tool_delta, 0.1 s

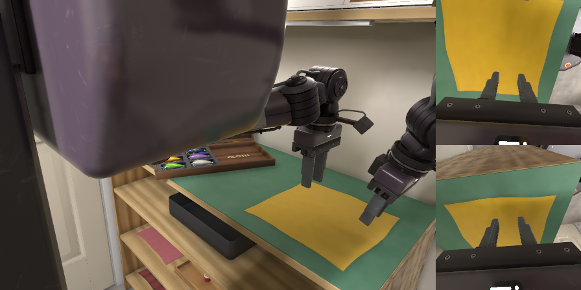R 303 331 496, -19 96 22, -76 0 -64, 34. L 212 307 594, 0 100 0, -76 0 -64, 34. Base. Camera 1202, 0 36 93, 100 -1 0

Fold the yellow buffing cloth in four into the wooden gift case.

R502498499501501498500 L493496504502499500500 B500500500
